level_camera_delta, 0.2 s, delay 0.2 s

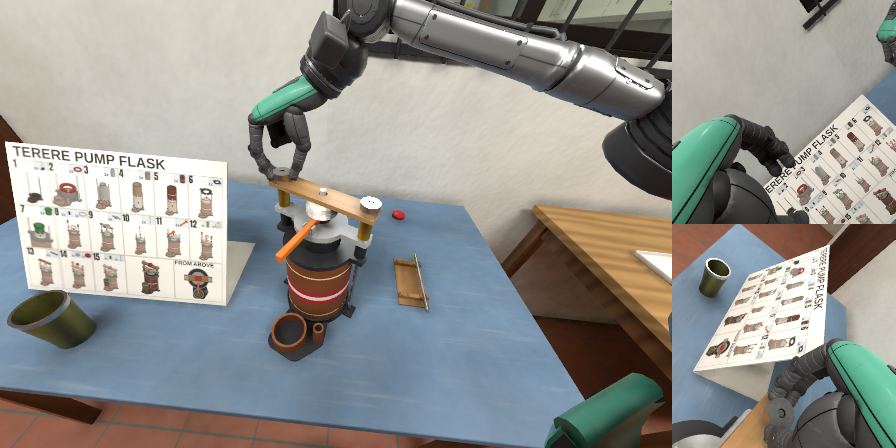R -74 172 328, 0 100 0, -98 0 19, 19, tips 14 29 124, 24 62 125, 7 65 125, -10 43 56, -22 42 51. L -456 -2 99, 10 94 34, -28 35 -89, 40, tips 15 -19 124, 24 -74 126, 6 -74 125, -10 -41 66, -21 -39 60. Base. Head -19 27. Camera 467, 5 64 76, 100 -8 0

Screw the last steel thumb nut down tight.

R500499499500536500485t507536484i496481492m499481491r500500500l500500500 L501500500t500500500i500500500m500500500r500500500l500500500 B500500500
